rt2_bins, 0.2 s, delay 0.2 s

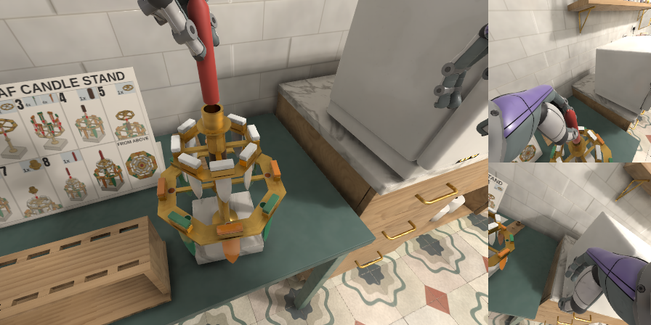R 459 -221 1074, 0 0 -100, 97 25 0, 41, tips 15 19 124, 23 75 125, 7 75 126, -10 40 66. L 437 95 1143, 2 -42 -91, -100 -6 0, 13, tips 15 -31 124, 24 -60 126, 6 -59 125, -10 -42 56. Base. Camera 192 12 1217, 70 10 -71, 14 -99 0

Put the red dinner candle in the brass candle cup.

0 128 128 128 128 128 128 146 128 128 128 128 128 128 128 128 128 128 128 128 128 128 124 129 128 128 254 129 129 129 128 129 128 128 128 128 128 127 127 128 128 128
